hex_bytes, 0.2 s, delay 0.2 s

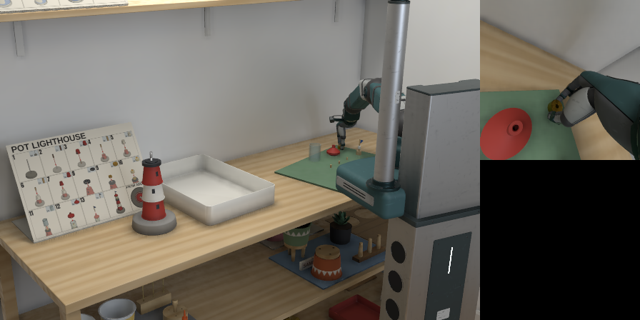R 433 808 2471, 0 100 0, -5 0 100, 14, tips 15 26 124, 15 66 126, 6 44 65. Base. Camera 833, 0 33 94, 100 0 0

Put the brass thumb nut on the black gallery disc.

8387C56C27FE7FE7F3FEF800800800800800800800800800800800800
